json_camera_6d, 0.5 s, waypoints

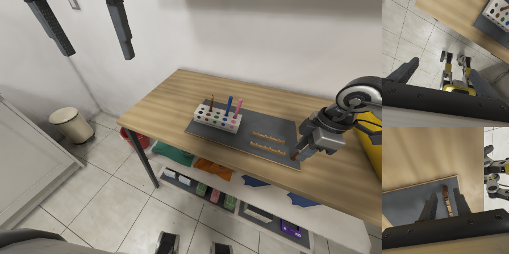R 346 77 426, 0 69 73, -42 66 -63, 36. L -168 -138 240, 0 69 73, 99 11 -11, 110. Base. Camera 418, 0 -69 -73
{"right": {"position": [0.346, 0.077, 0.426], "rotation": [0.909, 0.305, -0.284, -0.417, 0.658, -0.626], "gripper": 0.036}, "left": {"position": [-0.168, -0.138, 0.240], "rotation": [0.155, -0.718, 0.678, 0.988, 0.111, -0.108], "gripper": 0.110}, "base": [0.000, 0.000, 0.000]}

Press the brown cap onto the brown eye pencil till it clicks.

{"right": {"position": [0.346, 0.091, 0.441], "rotation": [0.909, 0.305, -0.283, -0.416, 0.660, -0.626], "gripper": 0.036}, "left": {"position": [-0.168, -0.138, 0.240], "rotation": [0.155, -0.718, 0.678, 0.988, 0.111, -0.108], "gripper": 0.110}, "base": [0.000, 0.000, 0.000]}
